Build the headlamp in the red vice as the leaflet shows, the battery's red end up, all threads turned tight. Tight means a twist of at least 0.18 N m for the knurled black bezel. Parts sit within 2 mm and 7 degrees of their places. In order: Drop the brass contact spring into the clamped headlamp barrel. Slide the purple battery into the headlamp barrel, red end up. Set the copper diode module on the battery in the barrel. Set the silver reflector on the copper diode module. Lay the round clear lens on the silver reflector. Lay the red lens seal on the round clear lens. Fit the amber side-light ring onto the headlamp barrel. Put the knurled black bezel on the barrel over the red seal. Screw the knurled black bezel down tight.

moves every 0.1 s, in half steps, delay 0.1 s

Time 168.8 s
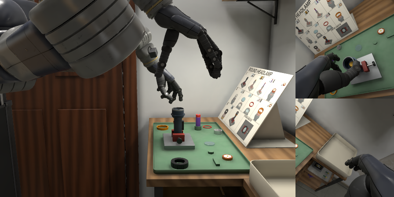C511 R519516395500600500600500499096t515488623i521606624m504606625r487607622l472604602e483496324 L510551496482598502406483472035t570426593i520367607m503384625r485415621l469442600e452504553

Lt489481485i505496496m501488491r500472487l495456484
Lt493497500i503503503m500509507r501498498
Lt496508511i502513511m500556521r501524514l502505504
Lt489516518i502519516m501597494r505575509l507540516
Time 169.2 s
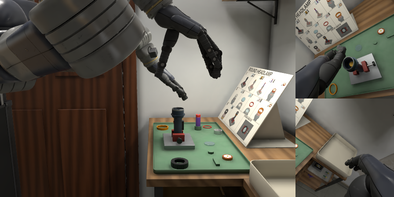C511 R519516395500600500600500499096t515488623i521606624m504606625r487607622l472604602e483496324 L510551496482598502406483472023t559398575i527361601m504358613r483363606l459382589e452504553

Lt480520517i502522515m501593453r507597471l516575496
Lt480516510m499551439r505571444l516570463
Lt485509505i500509505r503527449l520536453
Lt494503500i500507503l507507471
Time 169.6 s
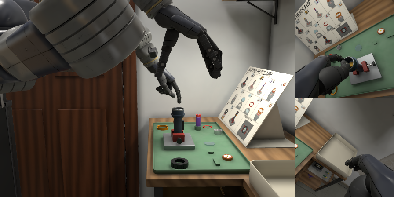C511 R519516395500600500600500499096t515488623i521606624m504606625r487607622l472604602e483496324 L510551496482598502406483472000t537419594i529385618m505460572r490463574l477461575e452504553

Lt498502501m500500496r500500495l500500490
Lt500502501r500499495l500500495
L496504499t500502500l500499496
L493508499r500500498l500500498
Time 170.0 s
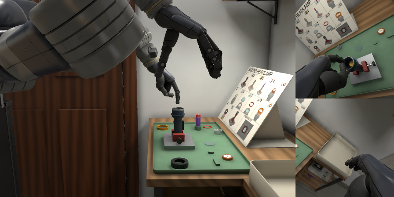C511 R519516395500600500600500499096t515488623i521606624m504606625r487607622l472604602e483496324 L510551496482598502406483472000t533421595i529390621m505460564r490463560l478463556e452504553

L493508499t499500499r500500499
L494508498t499500500
L496510499
L496510499
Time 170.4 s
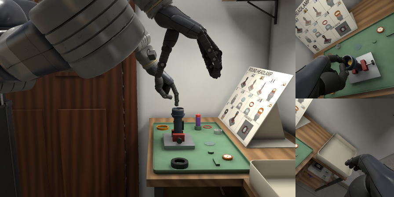C511 R519516395500600500600500499096t515488623i521606624m504606625r487607622l472604602e483496324 L509553495482598502406483472000t533422594i529390621m505460564r490463558l478463555e451505553

L496510499
L496510499
L498508499
L498508499
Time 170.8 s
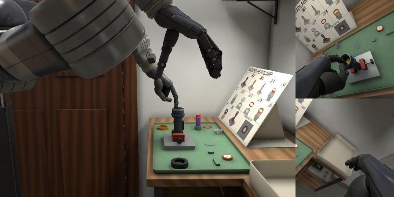C511 R519516395500600500600500499096t515488623i521606624m504606625r487607622l472604602e483496324 L509556495482598502406483472000t532422594i529390621m505460564r490463558l478463555e451506554

L498510499
L497510500
L497510500
L497510500
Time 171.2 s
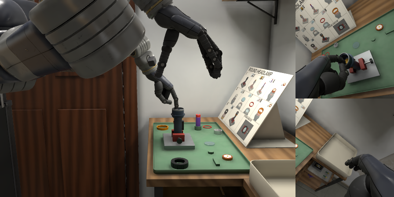C511 R519516395500600500600500499096t515488623i521606624m504606625r487607622l472604602e483496324 L509558495482598502406483472000t532422594i529390621m505460564r490463558l478463555e451508554

L497510500
L497508500
L497508500
L497510500e500498500
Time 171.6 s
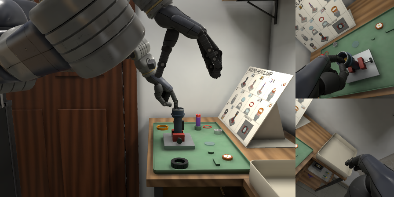C511 R519516395500600500600500499096t515488623i521606624m504606625r487607622l472604602e483496324 L509560496482598502406483472000t532422594i529390621m505460564r490463558l478463555e450509554

L497510500
L497508500
hold
hold
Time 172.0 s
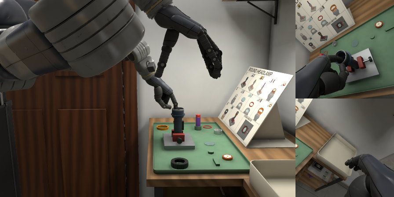C511 R519516395500600500600500499096t515488623i521606624m504606625r487607622l472604602e483495323 L508563496482598502406483472000t532422594i529390621m505460564r490463558l478463555e450509554

L498500499
hold
L498496499
L501482498
L501470498
L501462498
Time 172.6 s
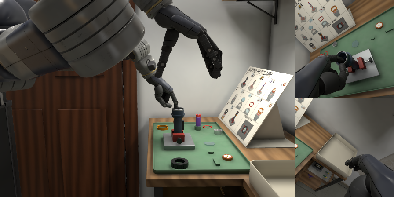C511 R519516395500600500600500499096t515488623i521606624m504606625r487607622l472604602e483496323 L509560496482598502406483472000t532422594i529390621m505460564r490463558l478463555e450509554

L503460500
L508452507
L515446516e500472497
L521460521e498480499
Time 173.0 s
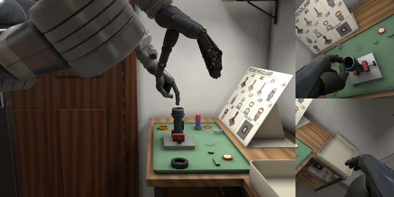C511 R519516395500600500600500499096t515488623i521606624m504606625r487607622l472604602e483496323 L511551497482598502405483472000t532422594i529390621m505460564r490463558l478463555e451505554

L524478524e496492502
L515492516
hold
hold
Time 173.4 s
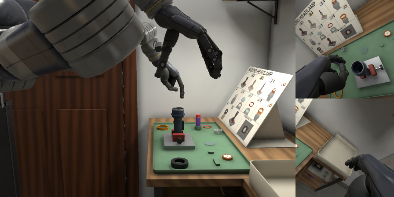C511 R519516395500600500600500499096t515488623i521606624m504606625r487607622l472604602e483496323 L515547501482598502406483472000t532422594i529390621m505460564r490463558l478463555e450502554

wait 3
Lt500507508i497500501
Lt497528524i493501502m501499503r500500501
Lt490564532i490503503m501498507r500500502l500499501
Lt487574522i491504502m501499507r500499505l501499503
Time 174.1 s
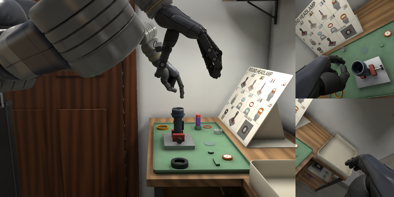C511 R519516395500600500600500499096t515488623i521606624m504606625r487607622l472604602e483496323 L515547501482598502406483472000t532430604i526390622m505460565r490463559l478463555e450502554

Lt486563505i493504501m500499505r500497507
Lt491536496m500498504
Ll500500501
Lt498505498l500500501
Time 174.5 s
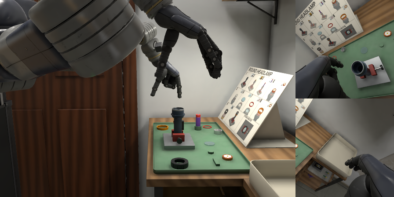C511 R519516395500600500600500499096t515488623i521606624m504606625r487607622l472604602e483496323 L515547501482598502406483472066t517507625i516395624m506458572r490460565l479462558e450502554

hold
Ll500499501
L503502505t499488502i499514502
L516508519500502497500t500484500i500518497
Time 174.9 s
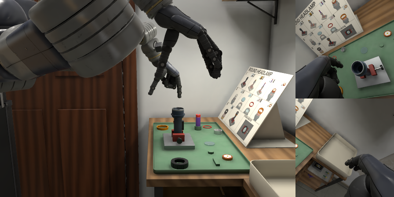C511 R519516395500600500600500499096t515488623i521606624m504606625r487607622l472604602e483496323 L515547501482598502406483472071t515512623i516395624m506457574r490460566l479462559e450502554

L529514531500506494500t500484496i500516495
L535520539500506494500t500488491i500513485
L537524540500506494500t501488484i501511486
L537526540498506493500t501489487i501510490
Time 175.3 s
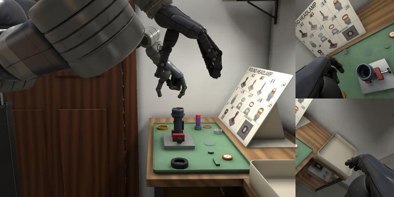C511 R519516395500600500600500499096t515488623i521606624m504606625r487607622l472604602e483496323 L521550507485599503404486475042t515493620i515416618m506457574r490460566l478461559e448506554

L538524541498506493500t501488491i502510496e492524501
L538524541500506494500t501490497i501506499e493522502
L540526540500506494500t500495499i500505500e501522498
L538526538498506493500i500503500e498524499
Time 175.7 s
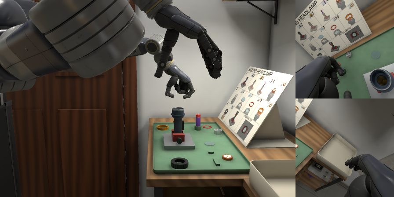C511 R519516395500600500600500499096t515488623i521606624m504606625r487607622l472604602e483496324 L530556516489599502403489480021t517479607i517429608m506457574r490460566l478461559e446512555

L538526538498506493500i500502500e498526499
L537526540500506494500e501524498
L537526540500506494500i500502499e505524497
L538526538498506493500t501497499i501504499m500500498r500500498l501500499e510524495
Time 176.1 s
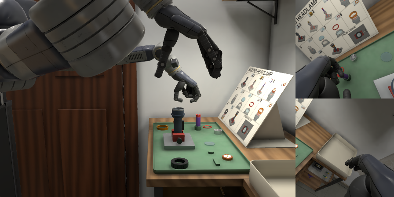C511 R519516395500600500600500499096t515488623i521606624m504606625r487607622l472604602e483496323 L539562525493600501402493484018t516477606i517432608m506457574r490460566l478461559e446517554

L538526538499506492500t500499500i500501500m501500500r499500500l501500501e510520495
L538528538501506493500t500497499i500502499m500500499r500500499l501500500
L534526537500506494500t500499500i499498500m500500501r500500501l500500501
L529524531500506494500
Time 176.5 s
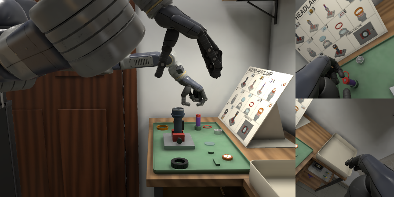C511 R519516395500600500600500499096t515488623i521606624m504606625r487607622l472604602e483496323 L548568534497600501401497489015t517475606i517434607m507457573r490460566l479461559e448522553

L521518521i500498501
L508508509500502497500
hold
hold
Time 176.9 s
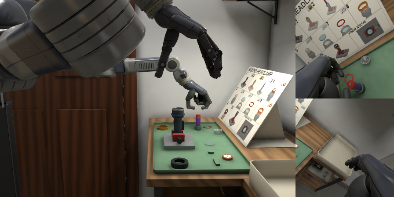C511 R519516395500600500600500499096t515488623i521606624m504606625r487607622l472604602e483496323 L553573539500600500400500492015t517474606i517432608m506457574r490460566l479461560e450525552

hold
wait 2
L500498497
hold
hold
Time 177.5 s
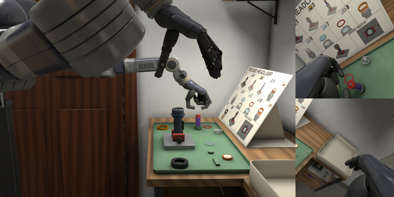C511 R519516395500600500600500499096t515488623i521606624m504606625r487607622l472604602e483496323 L553572539500600500400500492015t517474606i517432608m506457574r490460566l479461560e450525552

L497496497
hold
L498500499
L500510497
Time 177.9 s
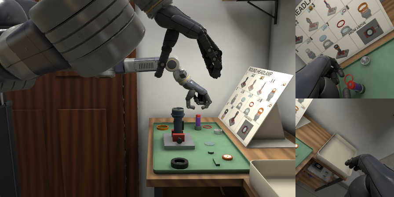C511 R519516395500600500600500499096t515488623i521606624m504606625r487607622l472604602e483496323 L553572538500600500400500492015t517474606i517432608m506457574r490460566l479461560e450525552

L500524494
L500532494
L500534497
L498528499
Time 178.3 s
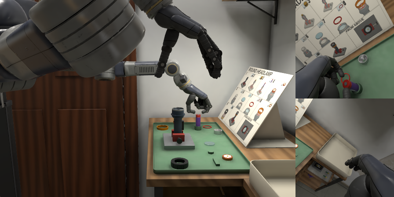C511 R519516395500600500600500499096t515488623i521606624m504606625r487607622l472604602e483496323 L553578538500600500400500492015t517474606i517432608m506457574r490460566l479461560e450528551

L498518499e501504498
hold
hold
L498498499
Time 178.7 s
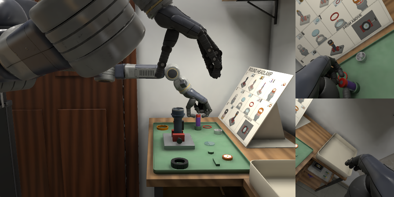C511 R519516395500600500600500499096t515488623i521606624m504606625r487607622l472604602e483496323 L553581538500600500400500492015t517474606i517432608m506457574r490460566l479461560e450529551

Lt500496500i500505500
hold
Lt501496500i501505500
Lt501497500i501505500
Li501505500
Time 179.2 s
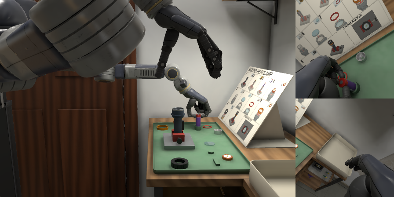C511 R519516395500600500600500499096t515488623i521606624m504606625r487607622l472604602e483496323 L553582538500600500400500492008t517470606i518437608m506457574r490460566l479461560e450529551

Lt500501500i500501499
Lt500499498i500503497m500500497r500500497l500500498
Lt500497498l501500497
Lt500495498i500505498m500500497r500500497
Lt500496499i501505499m500500497r500500497l501499497
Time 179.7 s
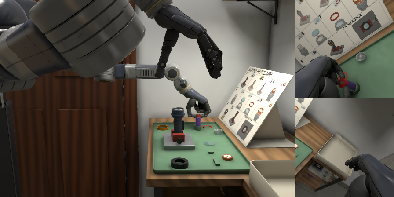C511 R519516395500600500600500499096t515488623i521606624m504606625r487607622l472604602e483496323 L553582538500600500400500492008t518470606i518438607m506457572r490460564l479461558e450530551

Lt500499499i501504499m500500497r500500497
Lm500500497r500500497l500500498
Lm500500497r500499498l500499498
L498492499m500499498
